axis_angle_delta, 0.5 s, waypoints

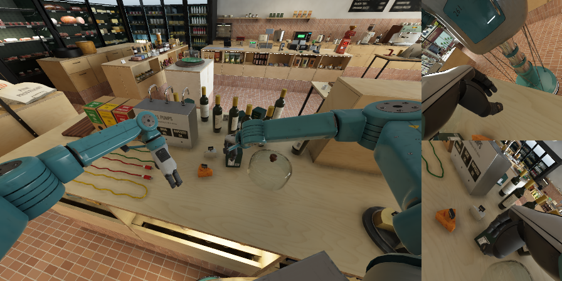R 499 -221 148, -1 1 -100, 100 -2 -1, 27, tips 15 26 124, 22 67 126, 4 68 125. L 436 38 151, -1 -2 -100, 87 49 -2, 27, tips 15 -26 125, 21 -68 126, 4 -68 125. Base. Camera 114 -23 600, 73 -21 -65, -27 -96 0

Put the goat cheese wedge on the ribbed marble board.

right position: 12.4 4.2 -0.9; rotation: -0.18 -0.27 -0.95 1.6; thumb: 0.0 0.0 0.0; index: 0.0 0.0 0.0; middle: 0.0 0.0 0.0
left position: 3.0 -0.4 0.0; rotation: 0.01 0.00 1.00 46.4; gripper: 2.7; thumb: 0.0 0.0 0.0; index: 0.0 0.0 0.0; middle: 0.0 0.0 0.0
base: 0.0 0.0 0.0
